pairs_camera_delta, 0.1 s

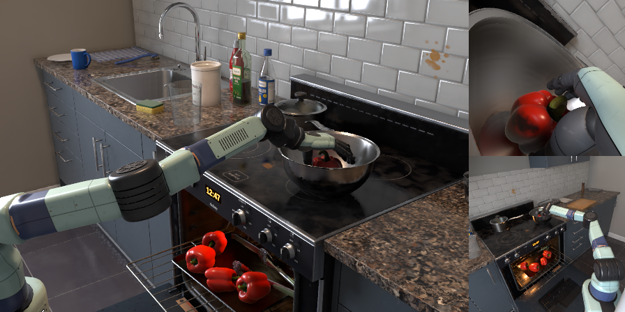R 246 33 1360, 38 83 41, 87 -47 15, 96, tips 15 -11 123, 21 105 124, 4 105 125, -12 106 122, -28 104 103. Camera 1151, -1 -92 -39

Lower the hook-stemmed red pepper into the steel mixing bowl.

position x=-4 y=-9 z=-5 thumb thumb_x=+0 thumb_y=+0 thumb_z=+0 index index_x=+0 index_y=+0 index_z=+0 middle middle_x=+0 middle_y=+1 middle_z=+1 ring ring_x=+0 ring_y=+0 ring_z=+0 little little_x=+1 little_y=+0 little_z=+0
